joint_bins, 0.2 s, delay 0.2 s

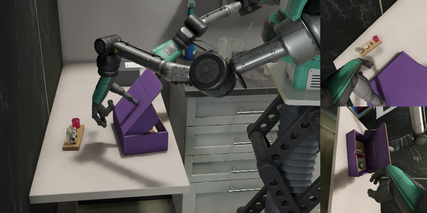R joints 29 69 -53 131 29 -51 2, 422 -193 147, 41 -30 -86, 56 83 -2, 20, tips 15 29 124, 24 64 125, 6 65 125, -10 40 66, -22 39 59. L joints 55 -1 -43 53 31 -95 43, 523 2 106, -55 -8 -83, -82 -13 56, 96, tips 15 14 122, 24 -106 124, 6 -106 126, -10 -40 66, -21 -39 60. Torso joints 400. Base. Camera 347 1094 660, 4 -90 -44, -100 -5 2

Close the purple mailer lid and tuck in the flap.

137 129 132 121 163 120 145 53 128 128 128 128 128 128 128 128 128 128 128 128 128 128 128 131 128 123 122 136 130 128 255 128 128 128 128 128 128 128 128 128 128 128 128 128 128 128 129 128 128 128
